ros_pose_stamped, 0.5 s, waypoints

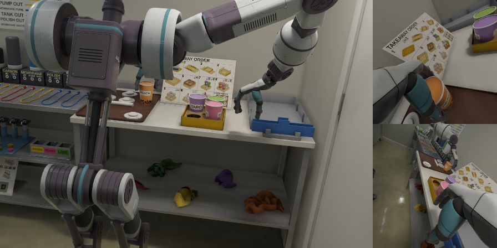R 447 -517 942, -1 0 -100, 58 81 0, 82, tips 21 7 153, 30 109 155, 6 109 155. L 850 43 904, 0 1 -100, -64 77 1, 101, tips 21 3 153, 30 -119 155, 6 -119 155. Base. Camera -1121 -403 1452, 93 10 -35, 13 -99 6
right_pose: {position: {x: 0.4465, y: -0.5174, z: 0.9424}, orientation: {x: -0.304, y: -0.953, z: 0.001, w: 0.004}}
right_gripper: {position: 0.0822}
right_thumb: {thumb_x: 0.0209, thumb_y: 0.0065, thumb_z: 0.1530}
right_index: {index_x: 0.0296, index_y: 0.1093, index_z: 0.1548}
right_middle: {middle_x: 0.0057, middle_y: 0.1090, middle_z: 0.1546}
left_pose: {position: {x: 0.8504, y: 0.0430, z: 0.9044}, orientation: {x: -0.341, y: 0.940, z: 0.005, w: 0.004}}
left_gripper: {position: 0.1014}
left_thumb: {thumb_x: 0.0211, thumb_y: 0.0030, thumb_z: 0.1532}
left_index: {index_x: 0.0299, index_y: -0.1187, index_z: 0.1550}
left_middle: {middle_x: 0.0056, middle_y: -0.1189, middle_z: 0.1545}
base: {forward: 0.0000, left: 0.0000, turn_left: 0.000}

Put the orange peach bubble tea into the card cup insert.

right_pose: {position: {x: 0.4464, y: -0.5175, z: 0.9421}, orientation: {x: -0.304, y: -0.953, z: 0.001, w: 0.004}}
right_gripper: {position: 0.0824}
right_thumb: {thumb_x: 0.0210, thumb_y: 0.0063, thumb_z: 0.1530}
right_index: {index_x: 0.0296, index_y: 0.1089, index_z: 0.1548}
right_middle: {middle_x: 0.0057, middle_y: 0.1086, middle_z: 0.1546}
left_pose: {position: {x: 0.8504, y: 0.0432, z: 0.9047}, orientation: {x: -0.341, y: 0.940, z: 0.005, w: 0.004}}
left_gripper: {position: 0.0848}
left_thumb: {thumb_x: 0.0213, thumb_y: -0.0058, thumb_z: 0.1533}
left_index: {index_x: 0.0299, index_y: -0.1126, index_z: 0.1550}
left_middle: {middle_x: 0.0057, middle_y: -0.1092, middle_z: 0.1545}
